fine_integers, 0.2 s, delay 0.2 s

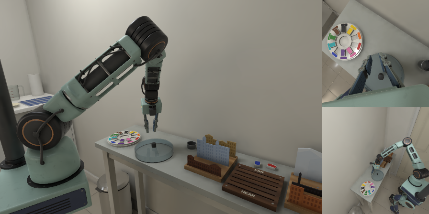R 484 289 104, 11 35 -93, 95 -30 0, 26. Base. Camera 59 -591 504, 47 84 -28, 87 -50 -4
48414,28863,10418,-23282,-17049,-4353,2647,0,0,0

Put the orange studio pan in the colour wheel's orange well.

55679,22137,12432,-25789,-13955,-4608,2647,-6,2,0
